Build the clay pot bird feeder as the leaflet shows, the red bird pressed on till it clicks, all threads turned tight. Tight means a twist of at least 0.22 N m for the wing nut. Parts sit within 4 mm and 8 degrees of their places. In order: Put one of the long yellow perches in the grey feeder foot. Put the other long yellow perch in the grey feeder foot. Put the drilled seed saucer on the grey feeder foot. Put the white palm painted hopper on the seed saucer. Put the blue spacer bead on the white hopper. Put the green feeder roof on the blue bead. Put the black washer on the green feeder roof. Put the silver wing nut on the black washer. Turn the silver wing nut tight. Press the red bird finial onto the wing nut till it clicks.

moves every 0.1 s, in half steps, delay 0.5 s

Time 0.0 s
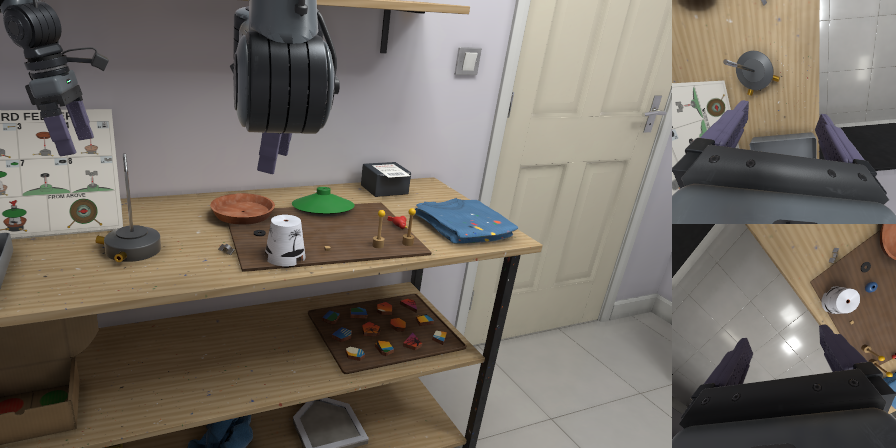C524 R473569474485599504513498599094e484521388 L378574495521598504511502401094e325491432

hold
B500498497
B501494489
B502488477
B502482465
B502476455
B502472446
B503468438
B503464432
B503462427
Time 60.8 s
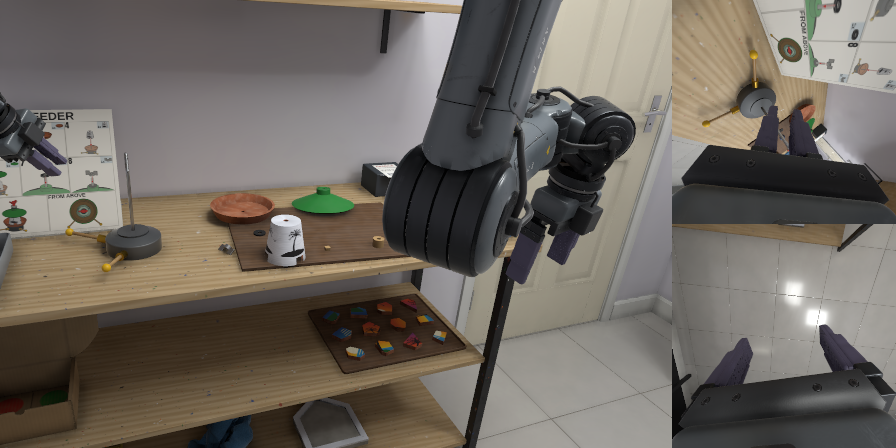C524 R576587422492599514579498562094e524538353 L356594517538577552512440579020e351470461

B533470537
B538466541
B542463546
B545460550
B548458553
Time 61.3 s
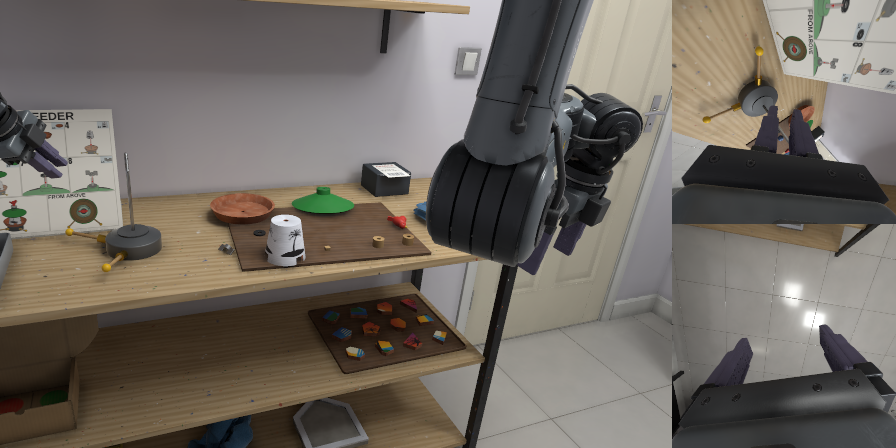C524 R584587432491599513575498566094e533538358 L358594513534577554507440580020e356470458

B551456555
B552455557
B553454558
B552454557
B551456555
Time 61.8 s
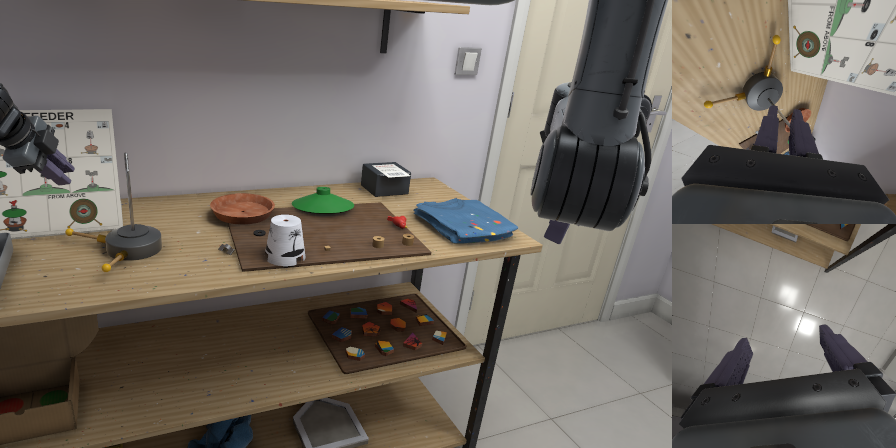C524 R603587463489599511562498578094e564538381 L366594504525577559493440580020e373470450

B549458553
B546460551
B542462547
B538466542
B533470537
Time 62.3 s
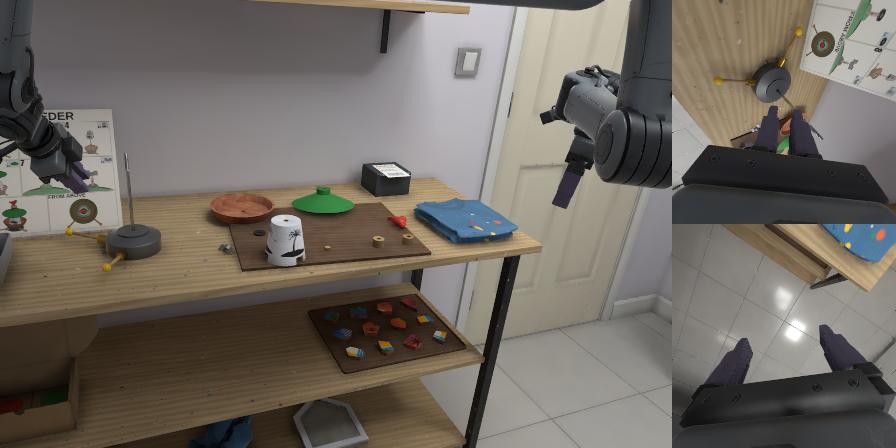C524 R619587506487599509544498590094e598538417 L379594495511577563476440576020e396470443

B528474532
B523479526
B517485519
B510490511
B504496505
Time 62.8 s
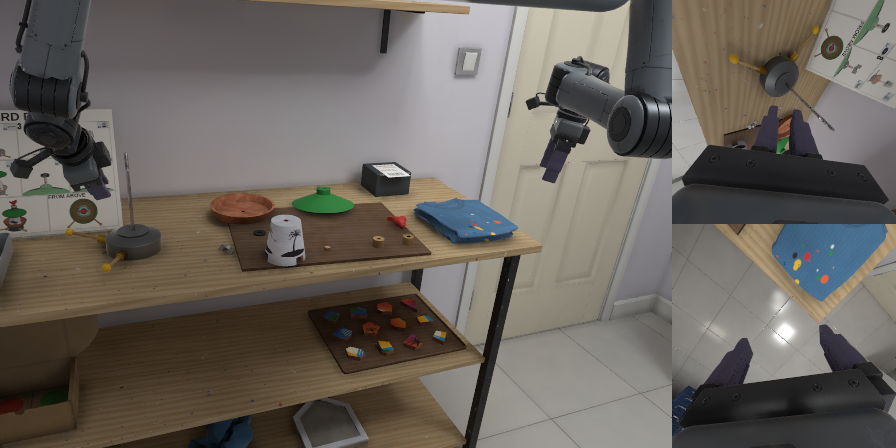C524 R624587544486599506527498596094e621538454 L390594490500576564462440571020e417470442

hold
hold
hold
hold
hold
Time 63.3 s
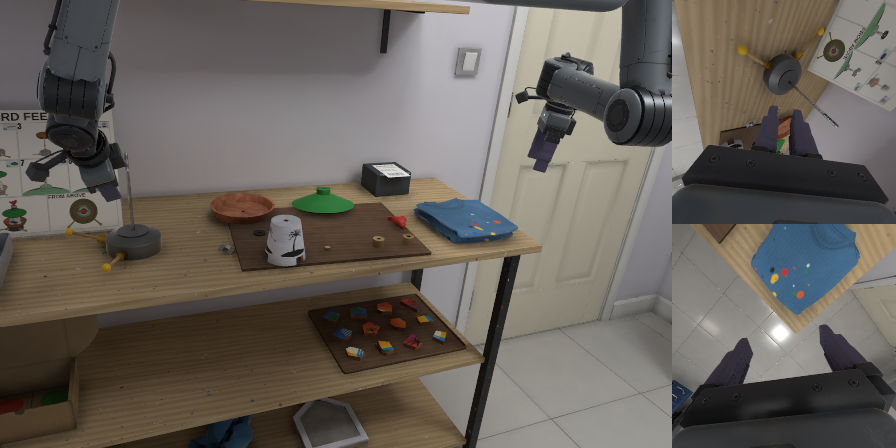C524 R624587560485599505519498598094e629538473 L395594489495577564457440568020e427470443

hold
L512498517501504506500
L522498536501510513500
L536508561501518522500
L548518579500524530500
L558526592499526533500
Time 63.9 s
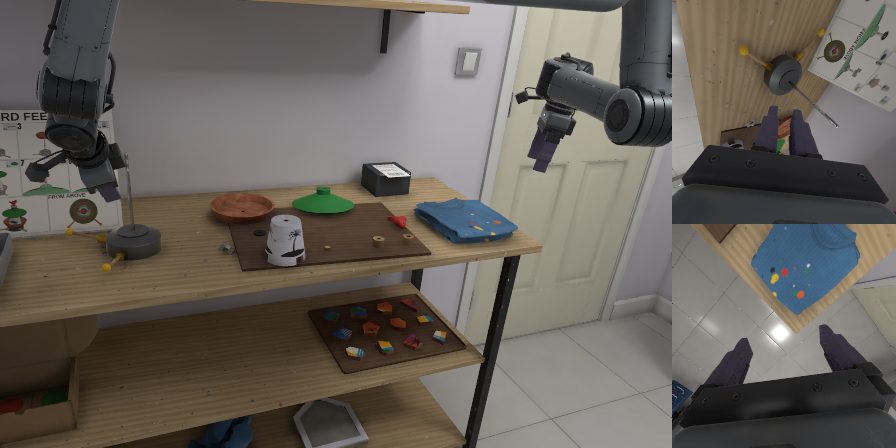C524 R624587560485599505520498598094e629538473 L394594488495577564457440568020e427470443

L560528596498524534500
L560530596498524534500
L560534596499524531500
L558538597498522529500
L556540598496522530500
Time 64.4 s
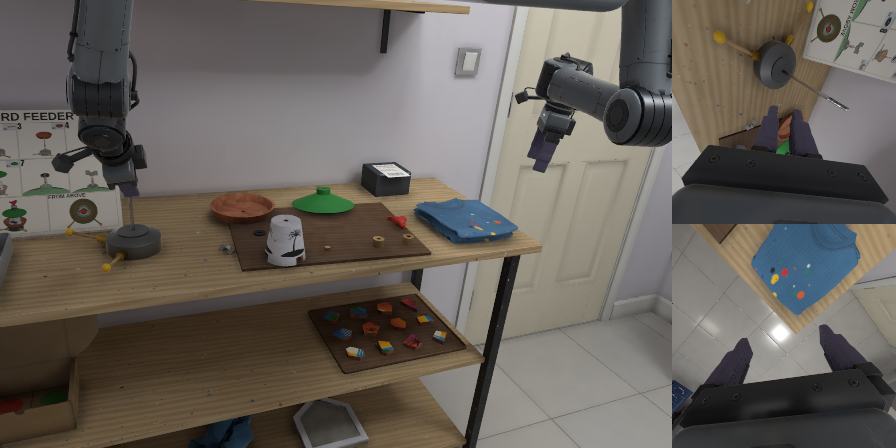C524 R624587560485599505520498598094e629538473 L404596503490575566480434572020e427473444

L554542597495524533500
L550546594496524535500
L543550586495524537500
L533550575495524537500
L518542555495522533500
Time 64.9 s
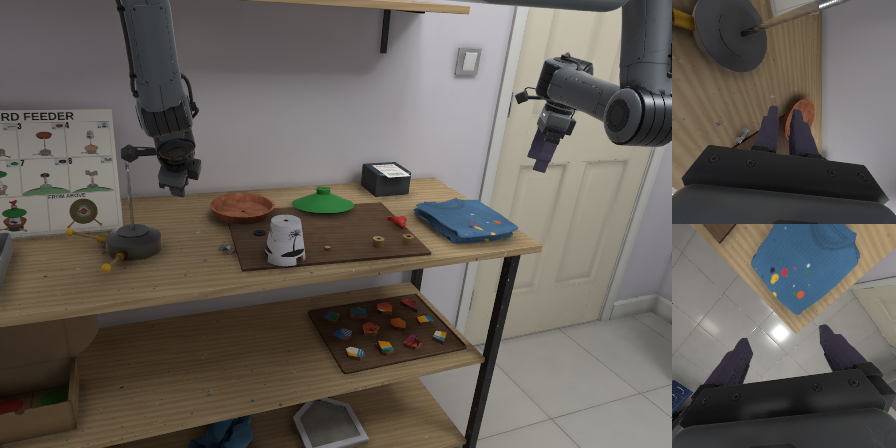C524 R624587560485599505520498598094e629538473 L418605527483572567513434574020e430486447

L506532532493516525500
L497518512498508514500
L499506503
hold
hold
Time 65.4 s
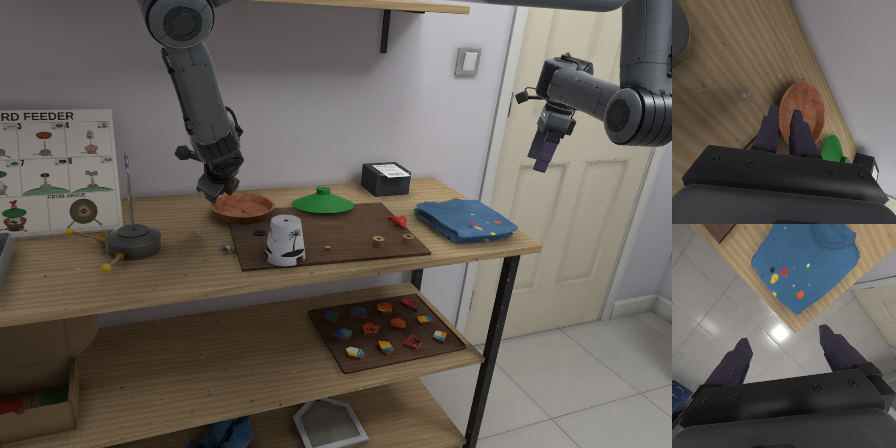C524 R624587560485599505520498598094e629538473 L431618552475568569549448570020e439509459

hold
hold
L493518510
L487534521
L486544532
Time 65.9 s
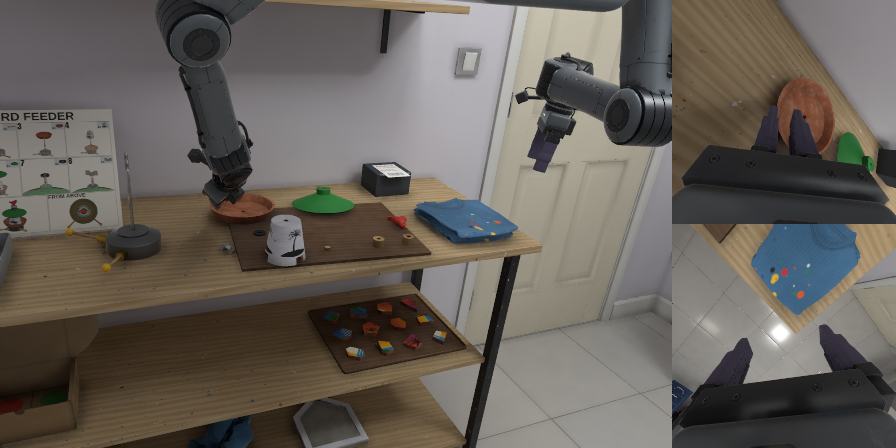C524 R624587560485599505520498598094e629538473 L432622556472567569561456566020e443514464

L485548535497500499500
L488538532
L491524524
L494512511
hold
hold
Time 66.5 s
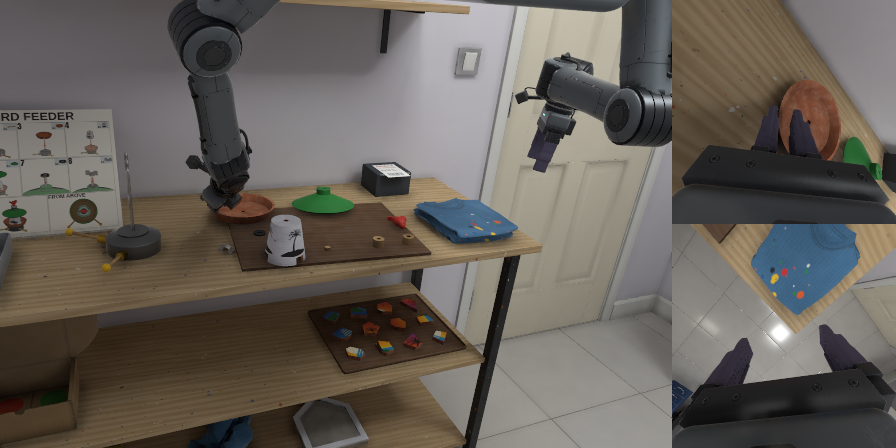C524 R624587560485599505520498598094e629538473 L429628560472566569561456566020e447519469

L499500498500500500480
hold
L500500500
hold
hold
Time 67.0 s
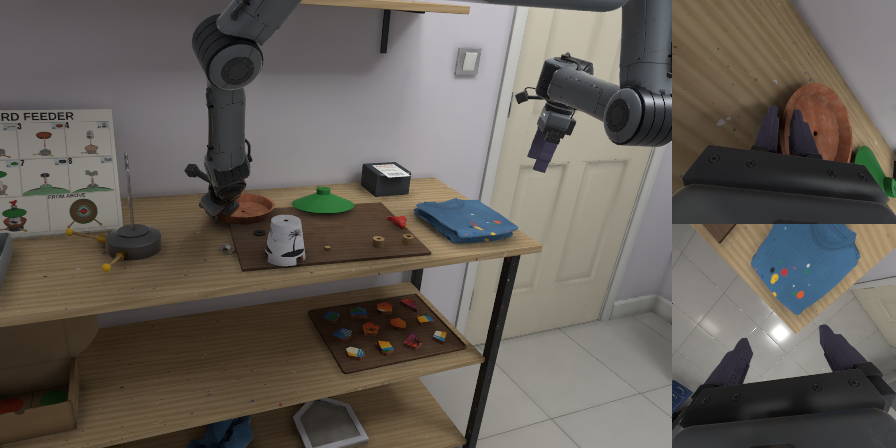C524 R624587560485599505520498598094e629538473 L427634565473567569560456567020e453524477

hold
hold
hold
L497480499
L497458497
L490432493502498499500e448450466
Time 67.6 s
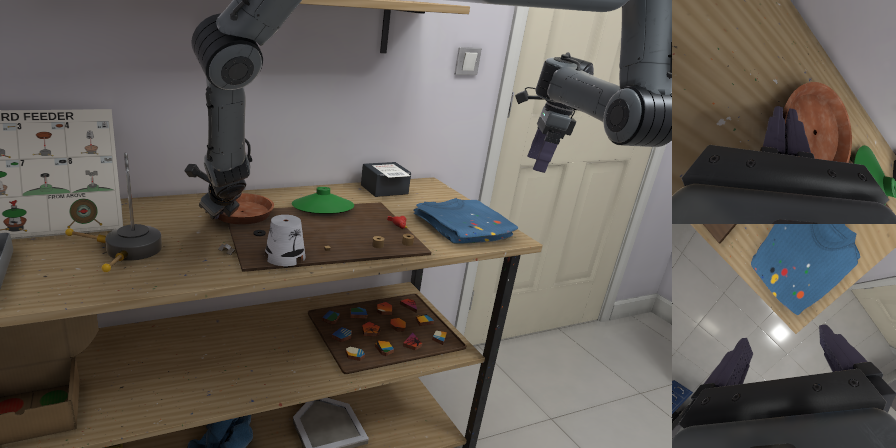C524 R624587560485599505520498598094e629538473 L427634565473567569560456567007e453524477

L487416486502494499500e440438459
L481408476502490499500
L476412465501488497500
L471418458501486497500
L465422456501484497500
L463426451501482497500
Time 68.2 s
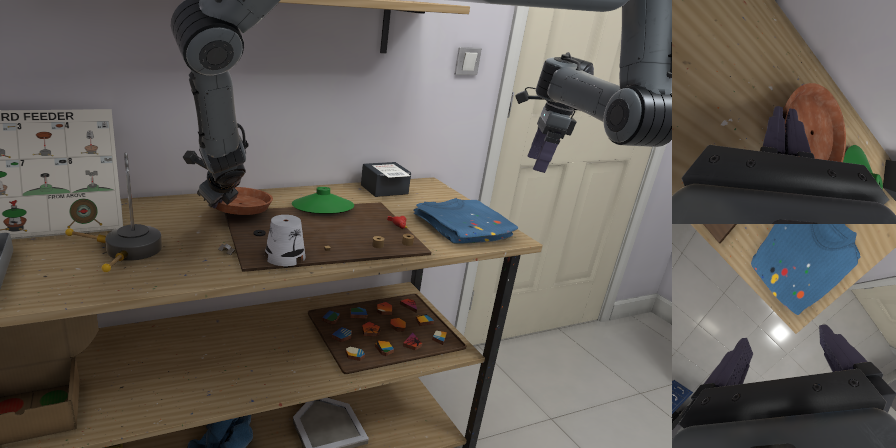C524 R624587560485599505520498598094e629538473 L426624564471568568560457568007e446518472

L460428445502482499500
L459434442500484500500
L456438441500484500500
L453442438502482499500
L453446433502482499500
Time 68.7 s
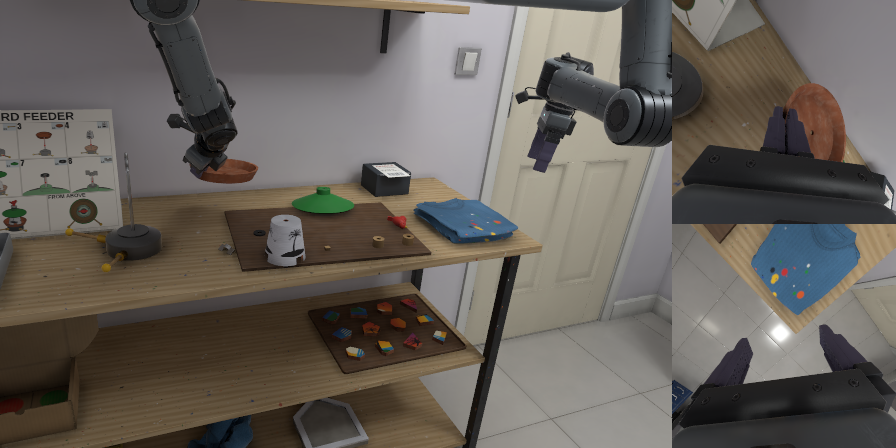C524 R624587560485599505520498598094e629538473 L418601553463569563550458576007e433499459

L451452430502482499500
L449458429503482501500
L447466425503480501500
L445474421503480501500
L446486423503480501500
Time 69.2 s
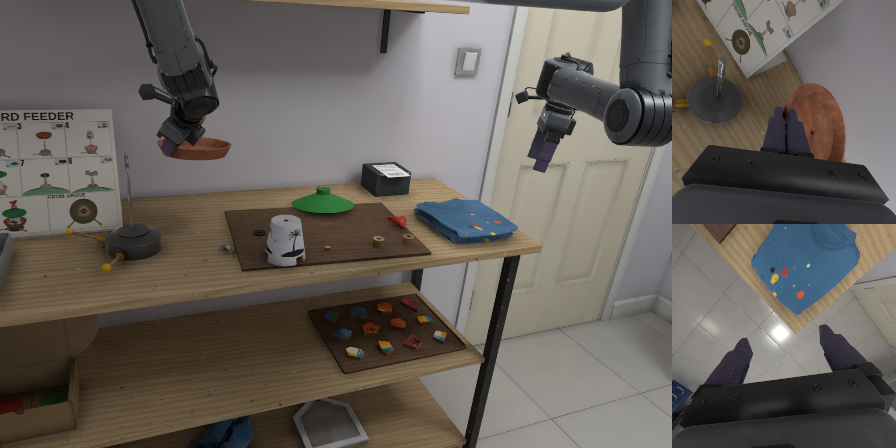C524 R624587560485599505520498598094e629538473 L407584536453569555536458583007e427478449

L448498427503480501500
L460506443501482502500
L474508461501488502500
L487506482503494501500
hold
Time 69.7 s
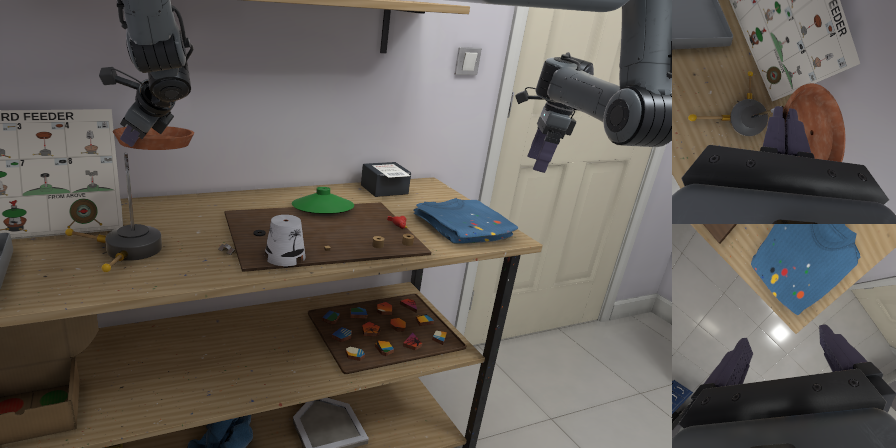C524 R624587560485599505520498598094e629538473 L392575515444568547521457588007e426461445

hold
L501498502
L501500502
L502506504
L501514506
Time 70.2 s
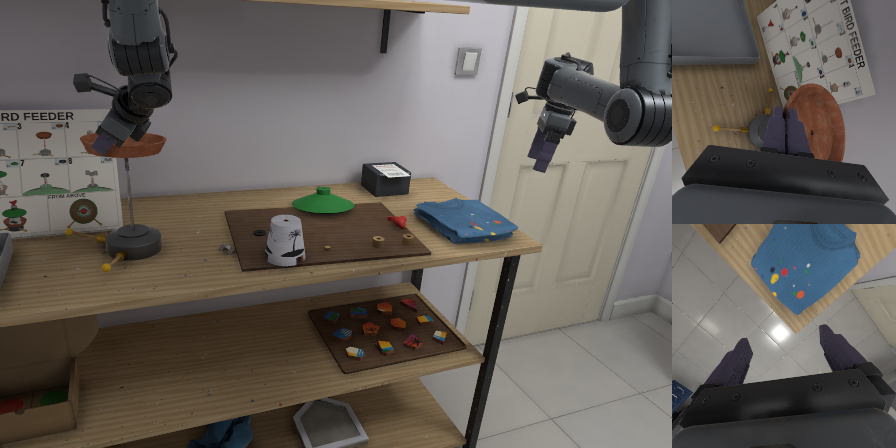C524 R624587560485599505520498598094e629538473 L384577504438567540511457590007e426458445

L500524504504500500500
L498534501507500501500
L500550500511500500500
L500562500513500499500
L502570499511500500500
L502572499508500499500
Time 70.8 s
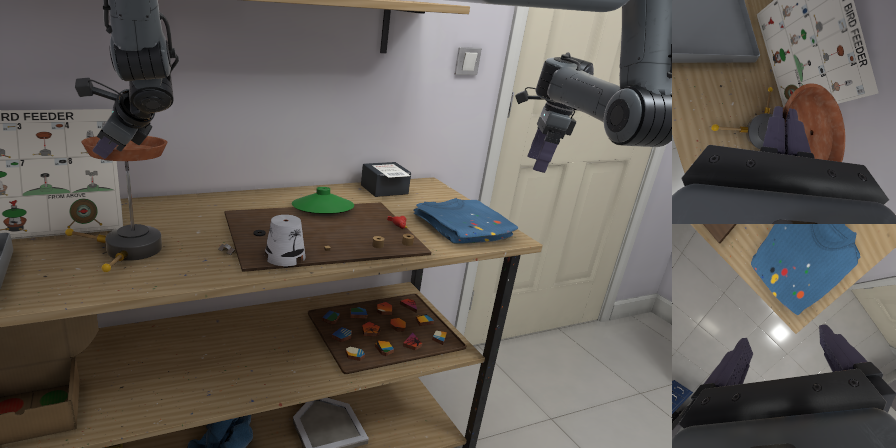C524 R624587560485599505520498598094e629538473 L385579505438567540511457589007e426460445

L502572499
L500572500
L501572502
L501570502503500501500e527570521
L500568500
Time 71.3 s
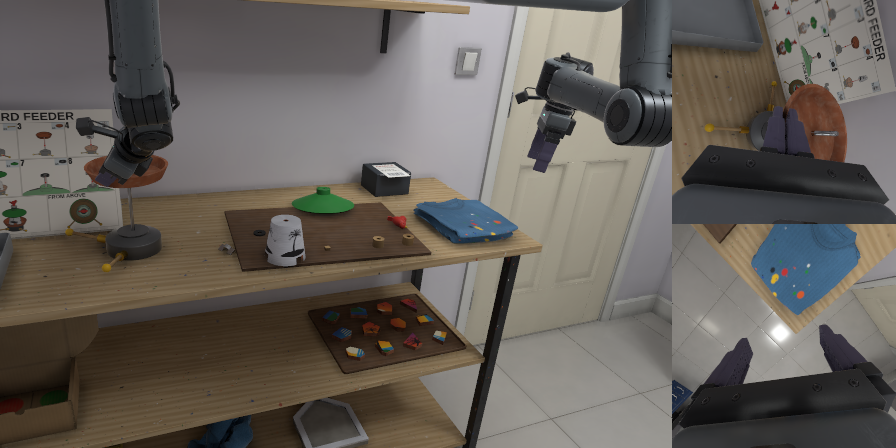C524 R624587560485599505520498598094e629538473 L384595504438564545511449586007e428477445

L500562500
L502548499
L503530501
L501514502
hold
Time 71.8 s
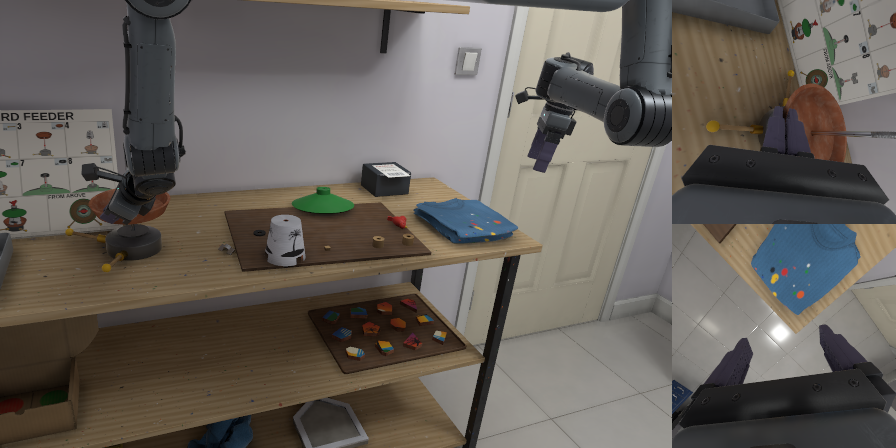C524 R624587560485599505520498598094e629538473 L384616504438563546511449585007e434497449

hold
L500498500500500500515
hold
hold
hold
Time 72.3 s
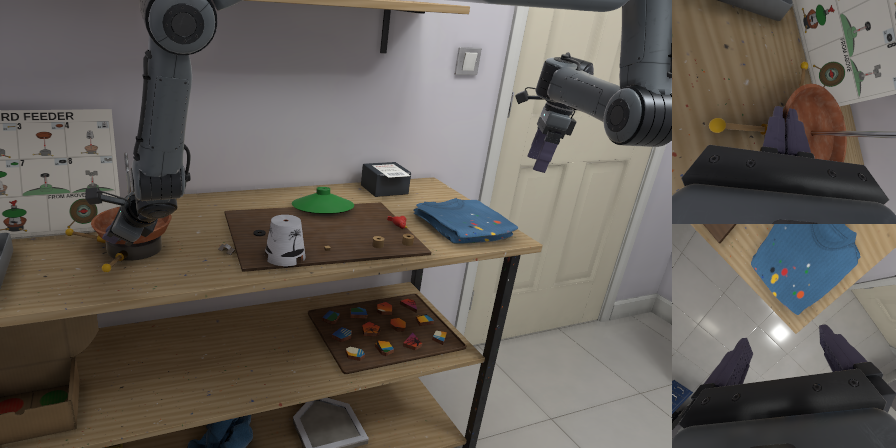C524 R624587560485599505520498598094e629538473 L384625504438563546511449585007e440509453

hold
hold
hold
hold
L512488493
L527476482
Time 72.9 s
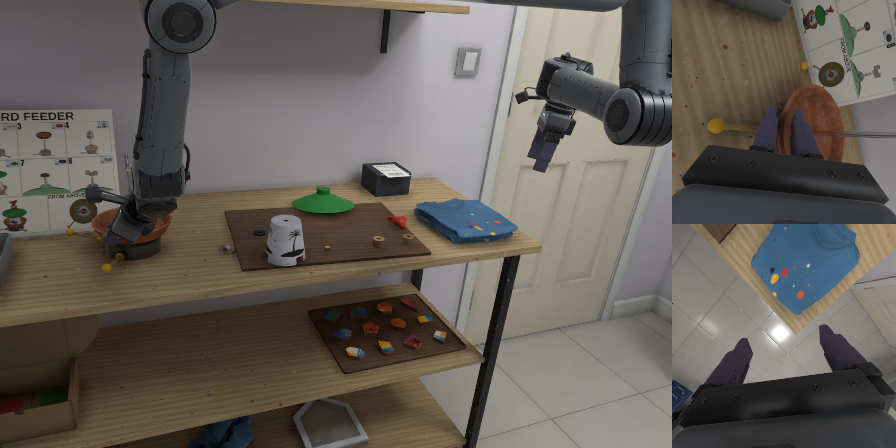C524 R624587560485599505520498598094e629538473 L384625504438563546511449585022e440509453

L540464471498502501500
L554458474496506502540
L578456483493514503540
L597458492489522505540
L609464500484530507540
L614468504482534508540
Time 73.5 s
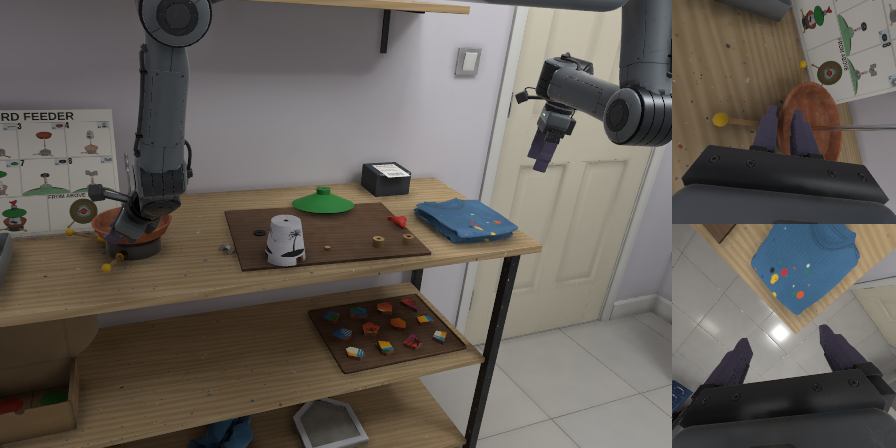C524 R624587560485599505520498598094e629538473 L387622502438563546511449585022e439505450

L616472510484534509540
L615474513486532508540
L616478514486532508532
L617480516487532510500
L617482518487532510500
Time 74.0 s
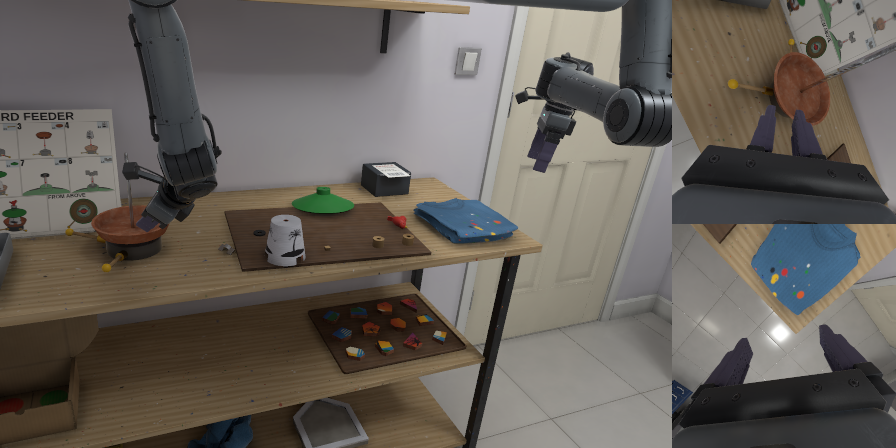C524 R624587560485599505520498598094e629538473 L410611498443566549526458587033e434494445

L618484520488534512500e518538505
L615488523488538512500
L613494524489540514500
L604504526489544516500
L589514528488546516500
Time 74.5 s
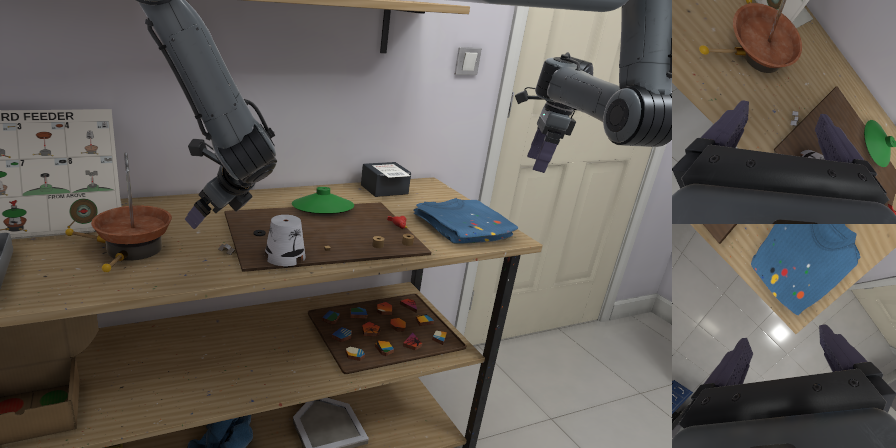C524 R624587560485599505520498598094e629538473 L441604501453569555554473580094e435495443

L553520525491540515500
L523522518494530511500
L506516508496516506500
hold
hold
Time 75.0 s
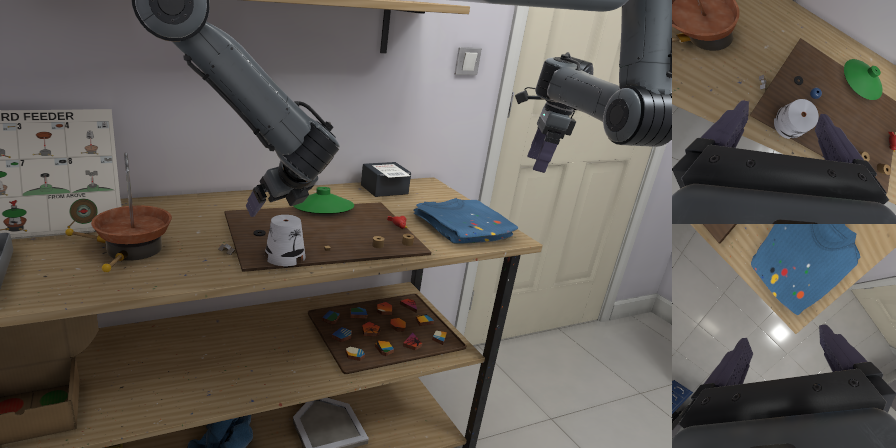C524 R624587560485599505520498598094e629538473 L473602507466571562582490557094e441507444

hold
hold
L496514511
L492528521
L487540530
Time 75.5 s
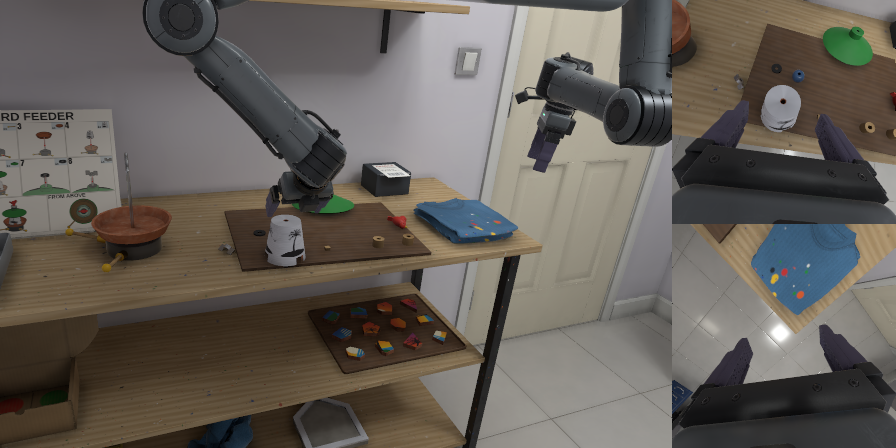C524 R624587560485599505520498598094e629538473 L480606511474572564593500537094e443510447

L485550535
L484550538
L487542534499500498500e507518525
L489530525e505512522
L492520517
L497510508
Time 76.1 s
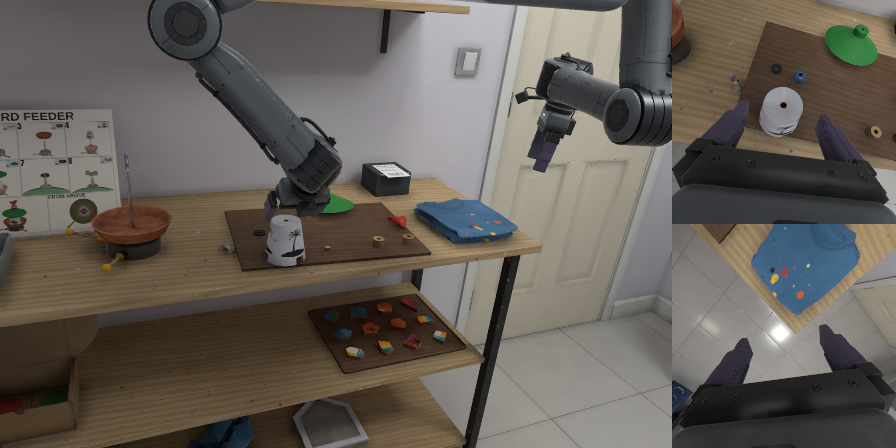C524 R624587560485599505520498598094e629538473 L478612515474572565593500537094e444512449

hold
L500500500
L499500498500500500460
L500500500500500500460
L500500500500500500460
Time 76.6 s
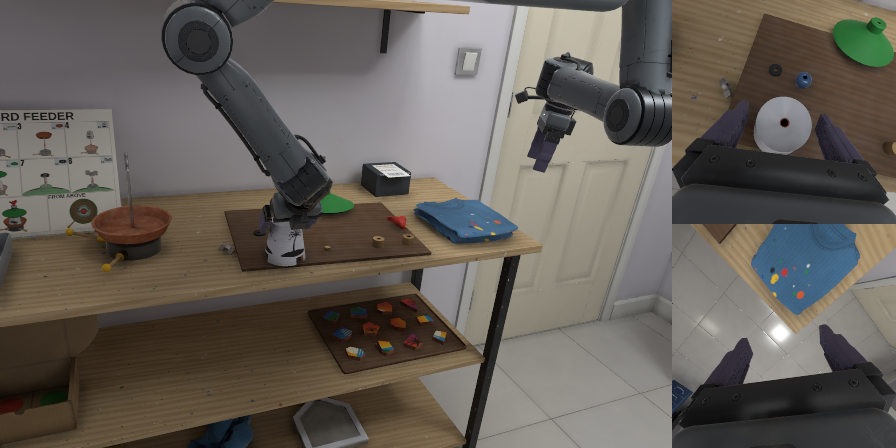C524 R624587560485599505519498598094e629538473 L475622523474572564593500537094e447517454

hold
L500500500500500500460
L500500500500500500490
L500500500500500500490
L500500500500500500490
hold
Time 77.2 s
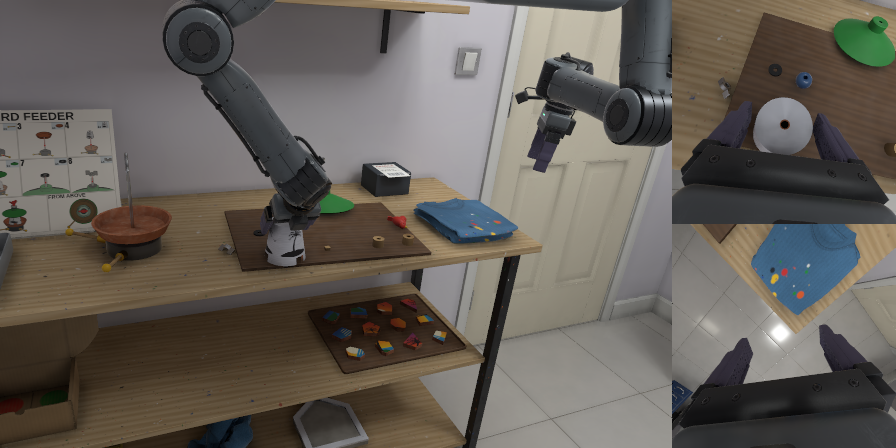C524 R624587560485599505520498598094e629538473 L475622523474572564593500537078e447517454

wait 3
L500478500
L497454499
L480426500500496500500
L463406501500492500500
L444398503500488500500
L429402503499484498500
L418408501499482498500
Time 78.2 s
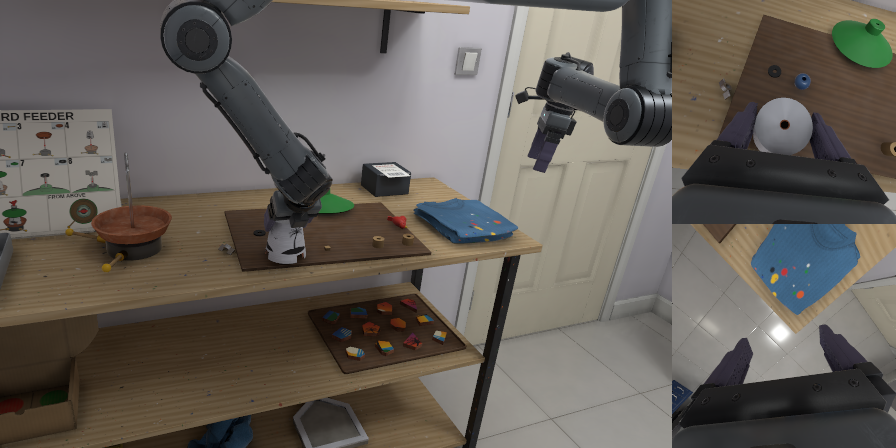C524 R624587560485599505520498598094e629538473 L475619523475572564593500537072e446516454

L409414503498480501500
L403422504498480501500
L400426502500482500500
L396430502500482500500
L392436502500480500500
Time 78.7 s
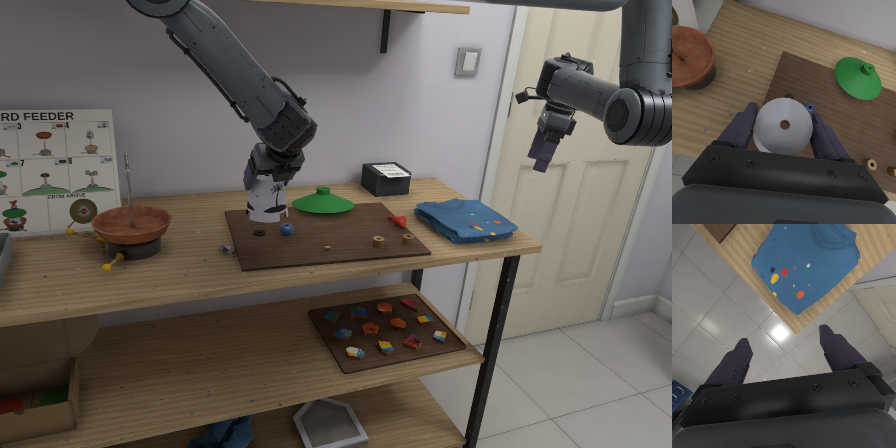C524 R624587560485599505520498598094e629538473 L459592523467573560587499549072e432492449

L387444502500480500500
L384452501500480500500
L383460502501478502500
L380468501501478502500
L384484501501478502500
